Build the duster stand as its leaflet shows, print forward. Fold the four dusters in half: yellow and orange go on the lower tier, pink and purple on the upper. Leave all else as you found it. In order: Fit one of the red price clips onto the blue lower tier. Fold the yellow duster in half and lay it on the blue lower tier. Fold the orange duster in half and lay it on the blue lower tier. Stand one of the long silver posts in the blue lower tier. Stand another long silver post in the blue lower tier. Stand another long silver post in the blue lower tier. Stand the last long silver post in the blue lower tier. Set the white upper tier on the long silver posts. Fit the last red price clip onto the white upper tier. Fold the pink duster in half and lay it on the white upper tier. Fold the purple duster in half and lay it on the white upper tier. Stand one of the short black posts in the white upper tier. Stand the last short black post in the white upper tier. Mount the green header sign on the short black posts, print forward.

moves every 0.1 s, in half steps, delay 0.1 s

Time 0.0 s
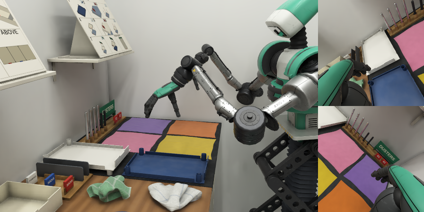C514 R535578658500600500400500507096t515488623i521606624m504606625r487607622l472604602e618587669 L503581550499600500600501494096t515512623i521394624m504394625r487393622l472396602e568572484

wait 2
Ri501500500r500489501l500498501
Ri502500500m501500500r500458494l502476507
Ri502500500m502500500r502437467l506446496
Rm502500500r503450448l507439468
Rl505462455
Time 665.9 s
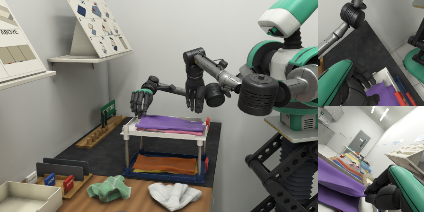C514 R483584556486576436482435427000t513543625i521551626m504550625r487547622l472549609e567581633 L537576549496599484480484403020t515471624i521436625m504436625r487435622l473433609e566543462

L492502483527500493500t500507500i500494500m500493500r500493500l500494500
L493504480527500493500t500502500i500499500m500498500r500498500l500498500
L495504480526500495500t500507500i500493500m500494500r500494500l500493500
L496506484524500494500t500507500i500493500m500494500r500494500l500493500
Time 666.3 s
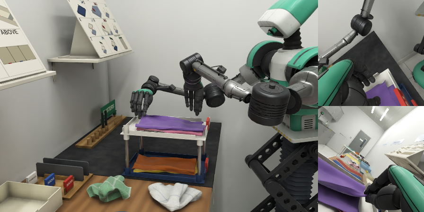C514 R483584557486576436482435427000t513543625i521551626m504550625r487547622l472549609e567581633 L536577546501600503480504402030t515476624i521431625m504430625r487429622l472428609e571548455

L497510489522500494500i500494500
L498514493520500495500
L498518493518500496500
L499518496513500497500
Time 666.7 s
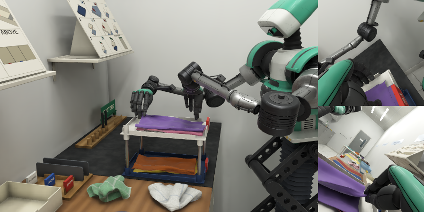C514 R483583557486576436482435427000t513543625i521551626m504550625r487547622l472549609e567581633 L536579545504598519480520404043t514482624i521424625m504424625r487424622l472421610e576553450

L501516496511500497500
L500510500
L500506500504500499500
hold
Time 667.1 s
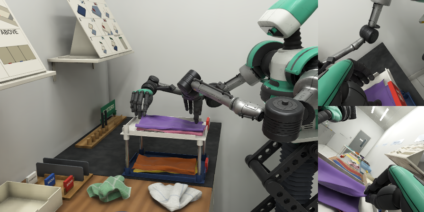C514 R483583556486576436482435427000t513543625i521551626m504550625r487547622l472549609e567581633 L536582545506596526480526406043t515482624i521424625m504424625r487423622l472421609e579556449

hold
hold
R500500500 L501496498
R499502502 L499490498
R501506502 L495484495
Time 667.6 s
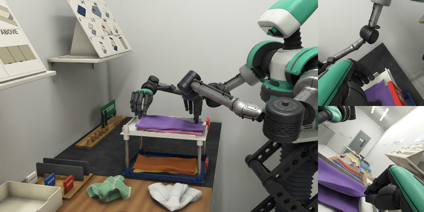C514 R483584556486576436482435427000t513543625i521551626m504550625r487547622l472549609e567581633 L536582545506596526480527406043t515482624i521424625m504424625r487423622l472421609e579557449

R503508503 L495482495
R503508503 L495480495
R501506502 L493480494
R502506501 L495482495
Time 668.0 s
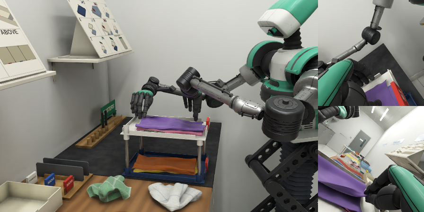C514 R483585557486576436482435427000t513543625i521551626m504550625r487547622l472549609e567582634 L535578543506596526480527406043t515482624i521424625m504424625r487423622l472421609e579556449

R502504501 L497486495
hold
hold
L500500500
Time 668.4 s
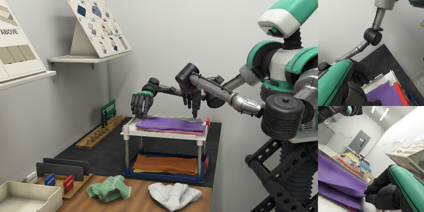C514 R484586557486576436482435427000t513543625i521551626m504550625r487547622l472549609e568582634 L534575542506596526480527406043t515482624i521424625m504424625r487423622l472421609e579555449

hold
Rt504516494
R500498500504500499500t503510496i500495498m500501499r500504500l499504500
R500498500507500498500t503498499i500505500m500508500r500508500l499509500
Rt503490500i500512501m500512501r500511500l500515500
R501498498502500501500t503489500i500508499m500510501r500513500l500510500
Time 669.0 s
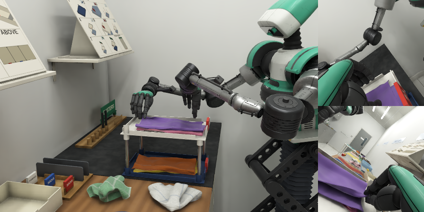C514 R484586557487577438481437425000t512541625i521550626m504552624r487550622l472552609e567581634 L534575542506596526480527406043t515482624i521424625m504424625r487423622l472421609e579555449

Rt502490499i500512498m500506500l500507500
Rt500496500i500506499l501503500
Ri500503500m500501500
Rt500501500
